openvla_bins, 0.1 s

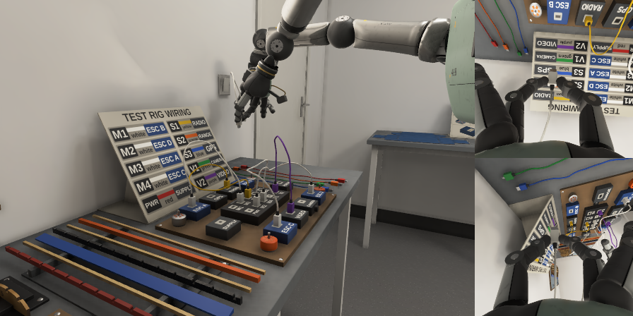R 28 -169 1123, -25 93 -28, 80 4 -59, 11, tips 0 -13 145, 23 103 129, 0 15 146, -23 102 130. L 11 -126 941, -44 77 46, -52 20 -83, 11, tips 0 13 145, 23 -103 129, 0 -16 146, -23 -101 130. Base. Camera 317, 0 -98 -21

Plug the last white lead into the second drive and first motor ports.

128 128 127 129 128 128 0 128 128 128 128 128 128 128 128 128 128 128 128 128 128 127 128 128 128 0 128 128 128 128 128 128 128 128 128 128 128 128 128 128 128
